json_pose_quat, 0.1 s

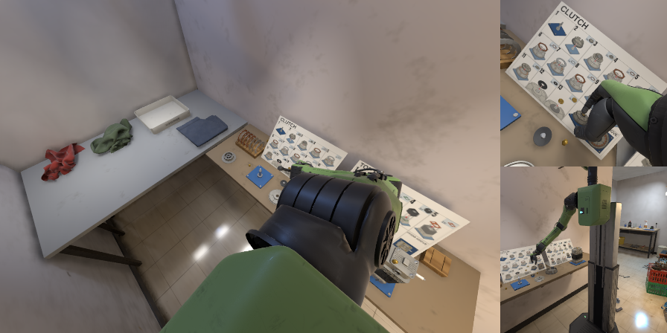R 237 -593 130, 4 -10 -99, 16 -98 10, 17, tips 15 24 124, 15 69 125, 6 43 74, -10 41 66. Base. Head -49 54. Camera 98 -55 892, 38 -44 -81, -75 -66 0
{"arm": {"position": [0.237, -0.593, 0.130], "rotation": [0.051, 0.995, 0.080, 0.016], "gripper": 0.017, "thumb": [0.015, 0.024, 0.124], "index": [0.015, 0.069, 0.125], "middle": [0.006, 0.043, 0.074], "ring": [-0.010, 0.041, 0.066]}, "base": [0.000, 0.000, 0.000], "head": [-0.850, 0.950]}

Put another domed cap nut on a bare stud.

{"arm": {"position": [0.208, -0.590, 0.091], "rotation": [0.035, 0.999, -0.011, 0.004], "middle": [0.006, 0.044, 0.074]}, "head": [-0.848, 0.950]}
